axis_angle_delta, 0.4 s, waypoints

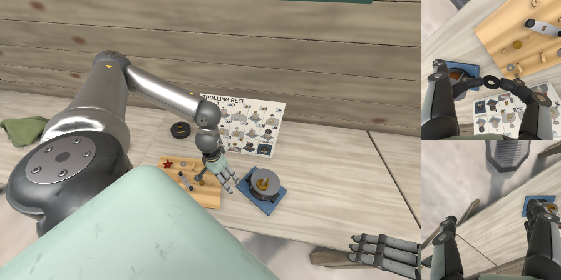R 351 -235 1182, 0 0 -100, 0 100 0, 126, tips 0 -75 145, 23 74 147, 0 74 147, -23 74 147. L 363 235 999, 13 -9 -99, 4 100 -9, 25, tips 0 23 129, 23 -86 142, 0 -20 131, -23 -83 142. Base. Head 41 51. Camera 111 51 1607, 47 41 -78, 66 -75 0

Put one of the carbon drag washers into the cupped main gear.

right position: 0.0 -0.1 0.0; rotation: 0.82 0.58 -0.02 0.1
left position: 6.1 -9.5 1.5; rotation: -0.34 -0.13 0.93 14.3; gripper: 1.1; thumb: 0.0 -0.3 -0.1; index: 0.0 -0.4 -0.3; middle: 0.0 0.6 -0.3; ring: 0.0 0.1 0.0
base: 0.0 0.0 0.0
